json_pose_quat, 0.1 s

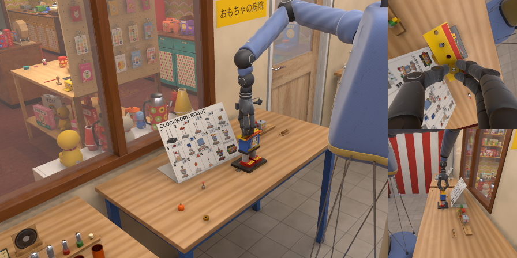R 593 -211 197, 1 0 -100, -68 73 0, 10, tips 0 -17 176, 15 15 177, -15 15 177. Base. Camera 20 1373 1000, 43 -80 -42, -89 -46 -5
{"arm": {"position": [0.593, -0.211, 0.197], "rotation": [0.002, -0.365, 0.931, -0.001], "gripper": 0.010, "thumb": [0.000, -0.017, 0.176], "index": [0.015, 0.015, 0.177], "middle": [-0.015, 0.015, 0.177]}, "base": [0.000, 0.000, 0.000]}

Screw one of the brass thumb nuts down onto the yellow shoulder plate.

{"arm": {"position": [0.591, -0.210, 0.196], "rotation": [0.002, -0.336, 0.942, -0.001], "gripper": 0.000, "thumb": [0.000, 0.010, 0.161], "index": [0.015, -0.003, 0.168], "middle": [-0.015, -0.005, 0.168]}}
